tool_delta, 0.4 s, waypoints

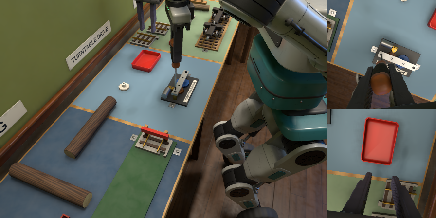R -76 527 959, 0 100 0, -93 0 37, 40. L 32 453 654, 0 100 0, -16 0 99, 29. Base. Camera 1455, -1 73 68, 100 2 0

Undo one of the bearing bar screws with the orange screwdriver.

R501500500500500499500 L500500500500500606471 B499500500
